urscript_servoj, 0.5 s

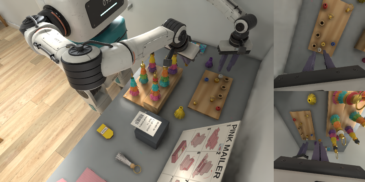R joints 101 17 -104 97 -79 48 -4, 458 94 218, 10 49 -86, -99 17 -1, 1. L joints 86 26 -107 50 100 -74 -37, 608 266 81, 0 0 -100, -87 -50 0, 33. Torso joints 404. Base. Camera 610 -468 773, -37 46 -81, 84 54 -8
servoj([1.7628, 0.3038, -1.8200, 1.6872, -1.3838, 0.8359, -0.0688]) # right
rq_move(252) # right
servoj([1.5021, 0.4553, -1.8700, 0.8733, 1.7371, -1.2848, -0.6447]) # left
rq_move(189) # left
set_torso([0.404])
set_base([0.000, 0.000, 0.0000])

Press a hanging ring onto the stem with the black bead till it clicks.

servoj([1.8886, 0.3478, -1.7876, 2.0340, -1.4053, 0.8231, 0.1178]) # right
rq_move(255) # right
servoj([1.4842, 0.4475, -1.8663, 0.8566, 1.7307, -1.2703, -0.6507]) # left
set_base([0.000, 0.000, -0.0004])
